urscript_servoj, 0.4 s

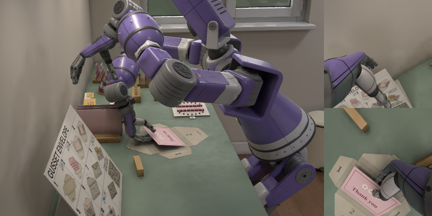R joints 131 36 -119 107 113 -76 43, 339 -122 37, -86 -21 -47, 42 24 -88, 13, tips 15 33 124, 21 61 125, 4 61 125, -12 61 122. L joints 140 39 -68 105 77 -102 62, 529 119 354, 0 0 -100, -100 0 0, 96, tips 15 12 123, 21 -106 124, 4 -106 125, -13 -107 122. Torso joints 319. Base. Camera 478 1321 730, -12 -92 -37, -99 13 -1
servoj([2.2836, 0.6272, -2.0836, 1.8730, 1.9671, -1.3283, 0.7522]) # right
rq_move(220) # right
set_thumb([0.015, 0.033, 0.124]) # right
set_index([0.021, 0.061, 0.125]) # right
set_middle([0.004, 0.061, 0.125]) # right
set_ring([-0.012, 0.061, 0.122]) # right
servoj([2.4472, 0.6831, -1.1871, 1.8340, 1.3416, -1.7849, 1.0736]) # left
rq_move(0) # left
set_thumb([0.015, 0.012, 0.123]) # left
set_index([0.021, -0.106, 0.124]) # left
set_middle([0.004, -0.106, 0.125]) # left
set_ring([-0.013, -0.107, 0.122]) # left
set_torso([0.319])
set_base([0.000, 0.000, 0.0000])

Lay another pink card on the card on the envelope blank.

servoj([2.3280, 0.5843, -2.0540, 1.7807, 2.0334, -1.3885, 0.6945]) # right
rq_move(221) # right
set_thumb([0.015, 0.032, 0.124]) # right
set_index([0.021, 0.060, 0.125]) # right
set_ring([-0.012, 0.062, 0.122]) # right
servoj([2.4515, 0.6820, -1.1853, 1.8317, 1.3436, -1.7876, 1.0725]) # left
set_torso([0.317])
